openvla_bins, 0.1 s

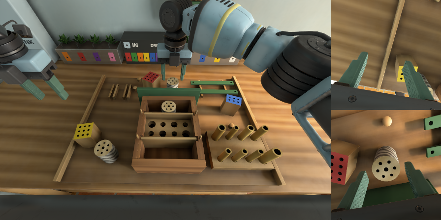R 29 -132 521, 0 60 80, 100 1 -1, 60. L -320 -43 371, 0 60 80, 100 1 -1, 58. Base. Head 0 53. Camera 436, 0 -60 -80

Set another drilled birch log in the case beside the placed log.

128 130 131 128 128 128 139 128 128 128 128 128 128 134 128 128 128 128 128
